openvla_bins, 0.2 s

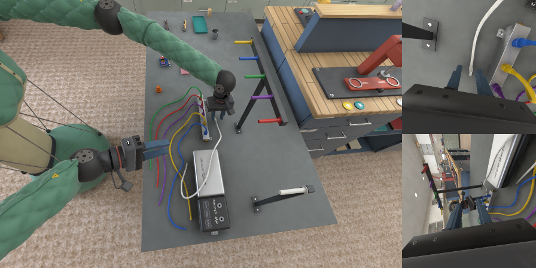R -115 42 564, 85 -18 49, -27 65 71, 33. L 77 -79 848, -5 55 83, -98 11 -14, 32. Camera 742, 8 -45 -89

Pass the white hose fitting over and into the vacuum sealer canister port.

128 128 128 128 128 128 76 125 119 132 144 129 135 75
